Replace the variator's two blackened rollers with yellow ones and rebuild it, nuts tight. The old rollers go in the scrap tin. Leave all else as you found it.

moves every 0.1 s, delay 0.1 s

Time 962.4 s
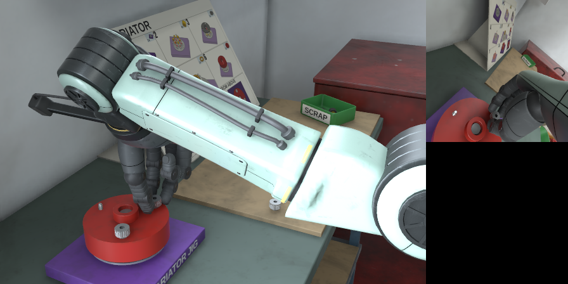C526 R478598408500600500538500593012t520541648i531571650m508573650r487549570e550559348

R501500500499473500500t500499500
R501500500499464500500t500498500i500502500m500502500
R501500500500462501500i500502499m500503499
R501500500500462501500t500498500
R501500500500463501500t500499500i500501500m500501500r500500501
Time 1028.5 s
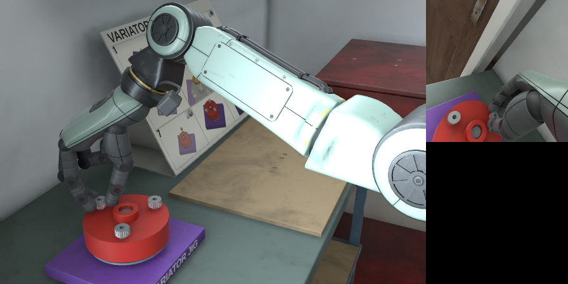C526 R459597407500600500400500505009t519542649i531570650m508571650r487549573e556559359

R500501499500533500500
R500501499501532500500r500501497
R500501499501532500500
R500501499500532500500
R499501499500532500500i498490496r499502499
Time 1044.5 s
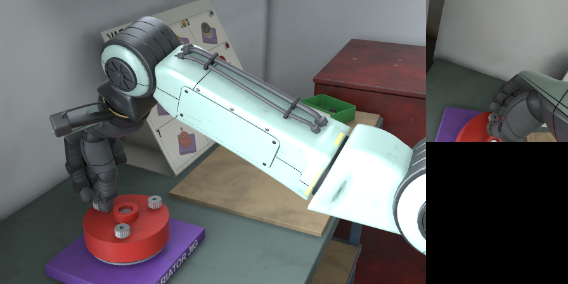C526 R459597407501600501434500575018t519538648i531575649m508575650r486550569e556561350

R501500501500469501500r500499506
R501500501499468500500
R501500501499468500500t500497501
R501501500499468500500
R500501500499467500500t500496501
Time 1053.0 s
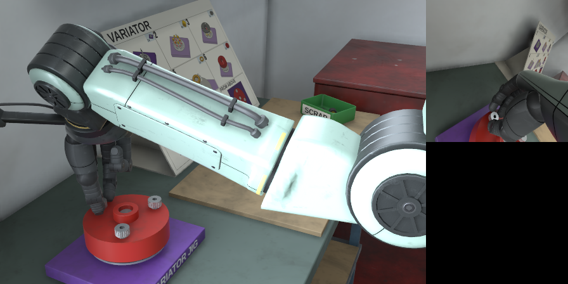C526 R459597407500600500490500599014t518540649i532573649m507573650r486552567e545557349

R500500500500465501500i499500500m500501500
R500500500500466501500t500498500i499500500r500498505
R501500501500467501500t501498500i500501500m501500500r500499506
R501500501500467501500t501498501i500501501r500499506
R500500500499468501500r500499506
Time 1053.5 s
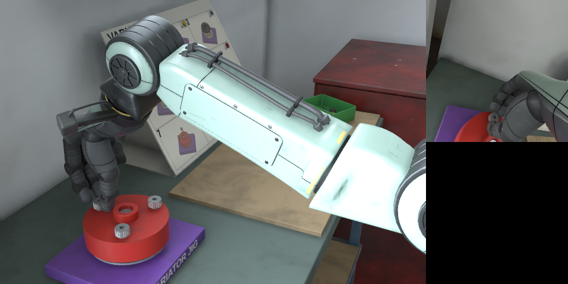C526 R459597407501600500431500572018t518538648i531575649m508575649r486550571e557561350

R500500500499469500500t500498501r500498505
R501500501500468500500t500497501
R501501501499467501500
R501501500499467500500t499496501
R501501501499466500500
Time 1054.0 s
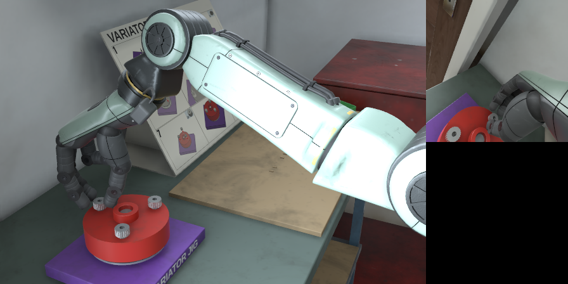C526 R459597407500600501402500518018t520539648i531576650m508576649r486548578e557560357

R500501501499464500500t499496500
R500500501499462500500t500504500i500495500m500497501r500500502
R500499500499461500500t500507500i500494500m500496501
R500500501499465500500t500506500i500494500m500495500
R500502501499475500500t500506500i500493500m500494500
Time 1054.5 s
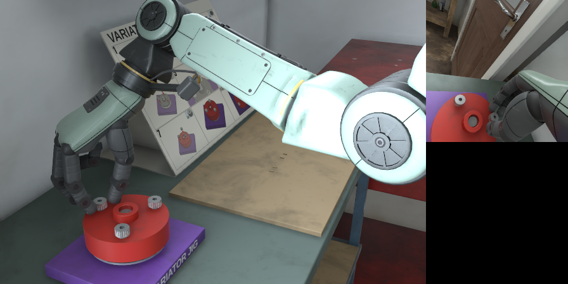C526 R459597407500600501413500451016t519538649i531572650m508574650r486548579e547551370

R501503501t500504499i500497499m500498499
R501502500500506499500t501511497i499494498m499496498r500500498
R501502500500520499500t502518494i498491496m499493496r500500496
R501502500500531500500t502521493i497490496m499491496
R501501499500537500500r500500496
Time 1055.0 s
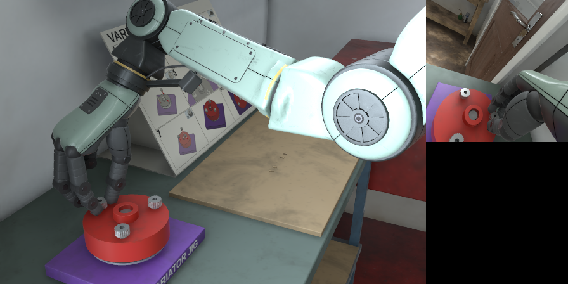C526 R459598408500600500417500444010t519541649i532569650m508571650r486548578e545549372

R500501499500537500500t504518494r500500497
R500501500500536500500t507518494m500490496r500500497
R500501500500535500500r500501497
R500501500501534500500
R500501500501534500500t509518494m499489495r500501497
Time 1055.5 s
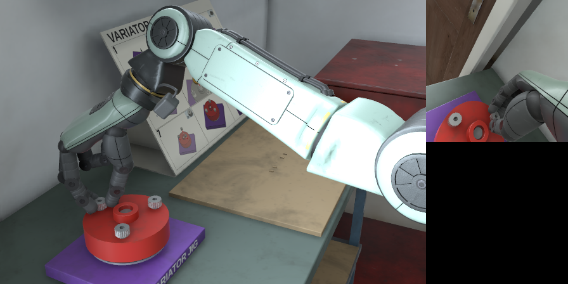C526 R459598407500600499400501508009t515542648i531568650m508572650r486549573e556559359

R500501500501533500500
R500501500501532500500t511518494m499488495r500501497
R500500501500532500500
R500500501500532500500
R501501502501532500500t504517494m500486494r500502499
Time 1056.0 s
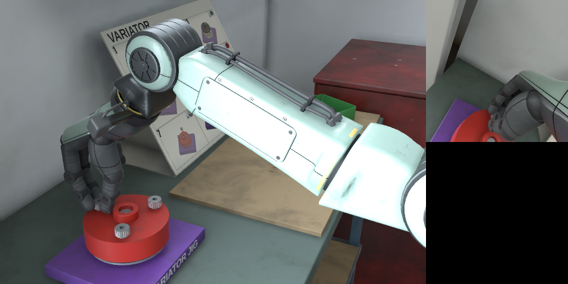C526 R459598406500600499424500565007t520543648i530566649m507574651r486550569e558562350

R502501502500533499500
R503500501500534499500t498514495i499498499m499485493r500501499
R503501501500535499500t497514496m499487495
R504501501499537499500
R504500501499536498500t497513495m499484493
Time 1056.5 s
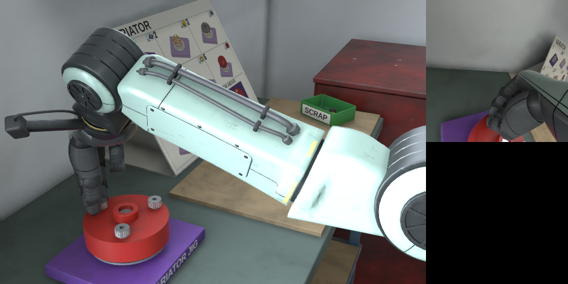C526 R458598407498600501477499597004t524546648i529562648m508574651r486552567e549559348

R505501500499528498500i501500500m499484493
R505501500499518498500
R506501500499509498500t499515495i501503501
hold
R505501499499501499500i500504502m498483492
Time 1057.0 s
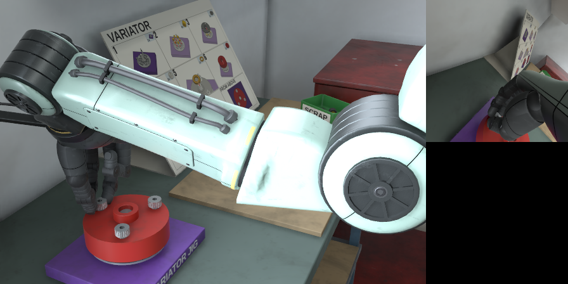C526 R457598407499600501520499598005t521544648i530561647m509575651r486552567e537552349

hold
Rt499511496i500502501m499488495
Rt500503499i500498499m501497499
Rt500499500m501501500
Ri500499499
Rm500501500
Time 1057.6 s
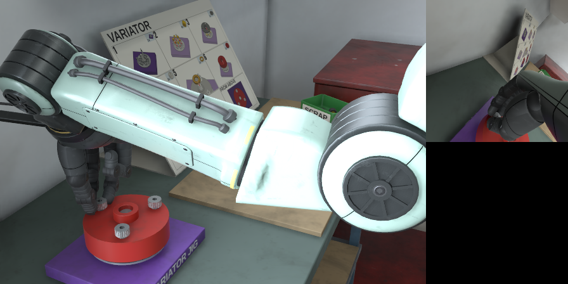C526 R458598407499600501521499598008t521542648i531563648m509576651r486552567e537552349

Rt499500500i499500499m500501500
Rt499497500i499503500m500503500
Rt499492499i501511500m500507499r500498504
Rt498491500i501515501r500497507
Rt499494500i500516501m500503499r500498509
R501499499i499509502m500498500r500499507
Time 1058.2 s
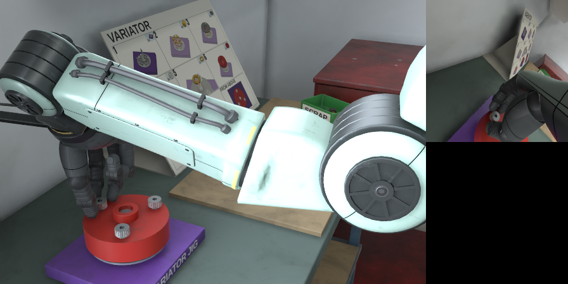C526 R459598407500600500521500598026t520535648i532576648m509583650r486549572e538552349

R500493500i499501501m500496499r500500505
R499487500i500497501m500496500
R500481500r500500502
R502478498500498500500
R509479495500492500500
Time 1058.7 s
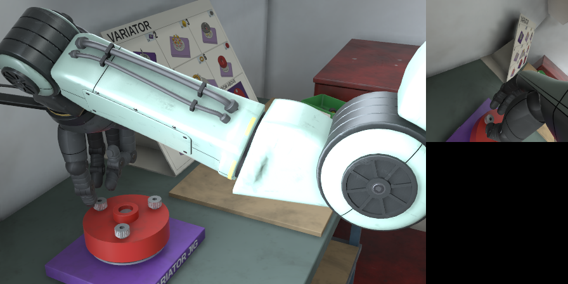C526 R459591407500600500520500598026t520533648i531579650m509579650r486549579e537552350

R516481491500485500500
R521481489500483499500
R523482488500483499500t500497501i500503500m500503500
R523483488499482500500t500494501i500506500m500506500
R523484488499482500500t500491500i500509500m500509500
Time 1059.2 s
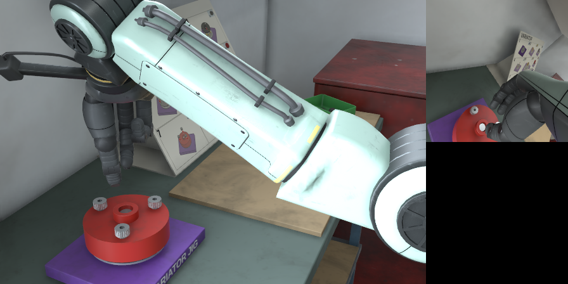C526 R469580401500600500492500600029t520532649i531580650m509580650r486549579e548558346

R524484488500483500500t500491500i500509500m499509500
R524484488500483499500
R522485488500483499500
R521487489499483500500
R518492491499484500500
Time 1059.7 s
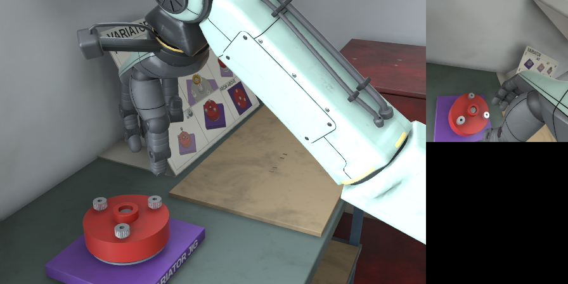C526 R481572394500600501459499591049t520522649i531590650m508590650r486549579e562564343

R513496493500487499500
R507499497500493499500
hold
hold
hold
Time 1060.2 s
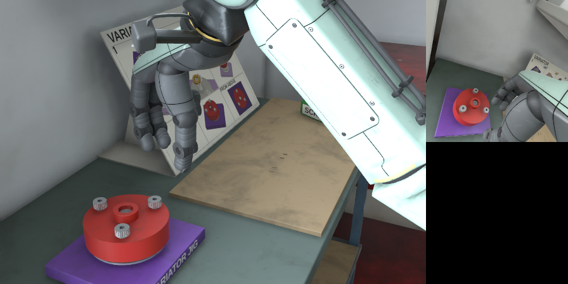C526 R486570392500600501445500584049t520522649i531590650m508590650r486549579e569566342

hold
hold
hold
hold
hold
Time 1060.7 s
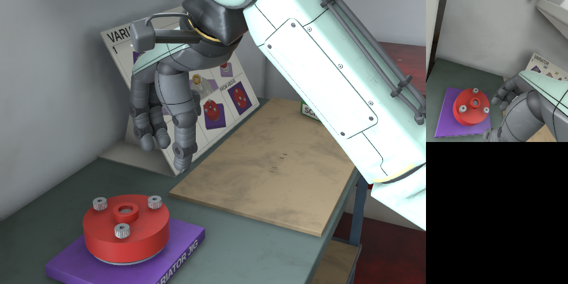C526 R486570392500600500445500584049t520522649i531590650m508590650r486549579e568565342

hold
hold
hold
hold
hold
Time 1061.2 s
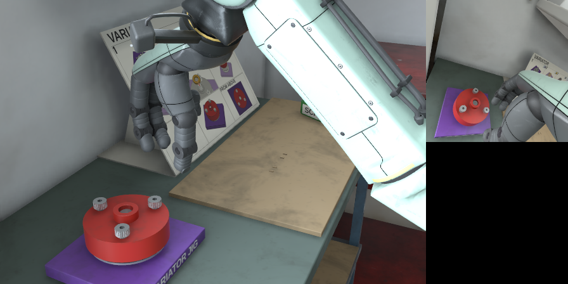C526 R486570392500600500445500584049t520522649i531590650m508590650r486549579e568565342

done
